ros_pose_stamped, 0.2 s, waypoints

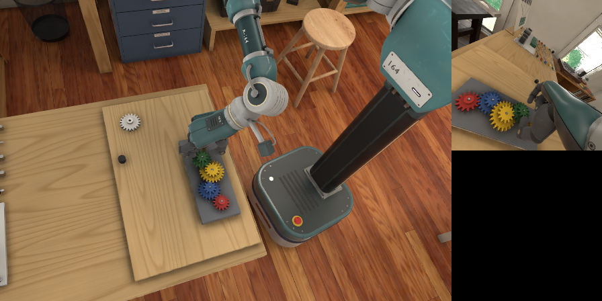R 560 -77 69, 9 0 -100, 95 -29 8, 19, tips 17 23 107, 17 69 108, 6 45 62, -10 43 56, -22 42 51. Base. Camera 761 212 771, -33 -35 -88, -87 47 14
pose: {position: {x: 0.5602, y: -0.0768, z: 0.0694}, orientation: {x: 0.802, y: 0.596, z: 0.035, w: 0.024}}
gripper: {position: 0.0190}
thumb: {thumb_x: 0.0172, thumb_y: 0.0230, thumb_z: 0.1070}
index: {index_x: 0.0173, index_y: 0.0688, index_z: 0.1084}
middle: {middle_x: 0.0065, middle_y: 0.0453, middle_z: 0.0624}
ring: {ring_x: -0.0104, ring_y: 0.0425, ring_z: 0.0559}
little: {little_x: -0.0220, little_y: 0.0420, little_z: 0.0510}
base: {forward: 0.0000, left: 0.0000, turn_left: 0.000}

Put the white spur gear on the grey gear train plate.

pose: {position: {x: 0.5689, y: -0.0919, z: 0.0932}, orientation: {x: 0.799, y: 0.593, z: 0.089, w: 0.052}}
gripper: {position: 0.0133}
thumb: {thumb_x: 0.0173, thumb_y: 0.0269, thumb_z: 0.1059}
index: {index_x: 0.0174, index_y: 0.0660, index_z: 0.1073}
middle: {middle_x: 0.0065, middle_y: 0.0433, middle_z: 0.0742}
ring: {ring_x: -0.0104, ring_y: 0.0406, ring_z: 0.0658}
little: {little_x: -0.0209, little_y: 0.0393, little_z: 0.0598}
base: {forward: -0.0001, left: 0.0001, turn_left: -0.001}
